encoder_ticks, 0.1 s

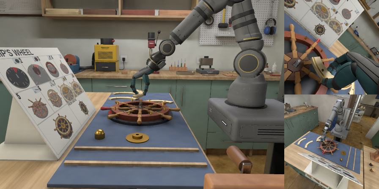R joints 32 9 20 128 -10 7 7, 471 -73 84, 0 0 -100, 98 -18 0, 19, tips 13 20 105, 18 51 105, 4 52 105. Torso joints 579. Base. Camera 450 808 268, 1 -98 -21, -100 -2 1
2408,2151,2274,3502,1933,2125,2128,19,13,20,105,18,51,105,4,52,105,579,0,0,2048

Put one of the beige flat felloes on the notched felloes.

2085,2125,2015,3523,1567,2158,2635,4,14,35,101,17,45,103,3,47,103,578,0,0,2048
